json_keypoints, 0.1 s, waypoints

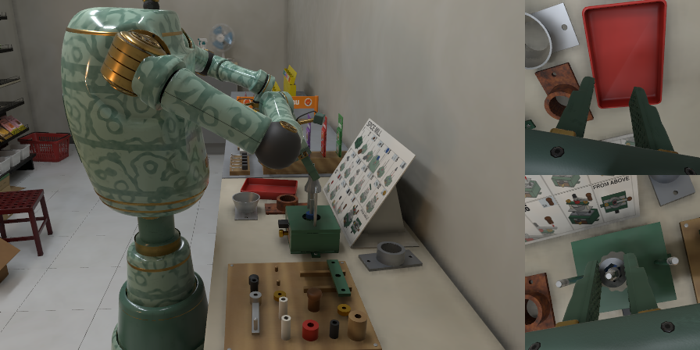R 430 -4 1020, 49 1 -87, 0 -100 -1, 23. L 307 330 1000, 1 0 -100, 49 87 0, 36. Base. Camera 242 -1132 1431, 4 94 -34, 100 -4 0
{"right": {"points": [371.0, -4.3, 1124.6, 430.3, 17.8, 1020.4, 430.3, -25.3, 1020.2]}, "left": {"points": [306.3, 330.6, 1119.5, 320.7, 354.5, 999.6, 293.2, 306.2, 999.5]}, "base": [0.0, 0.0, 0.000]}

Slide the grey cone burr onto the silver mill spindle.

{"right": {"points": [369.9, -4.4, 1096.0, 429.4, 5.7, 991.8, 429.4, -14.3, 991.7]}, "left": {"points": [306.5, 330.7, 1119.5, 319.9, 354.7, 999.4, 292.5, 306.4, 999.6]}}
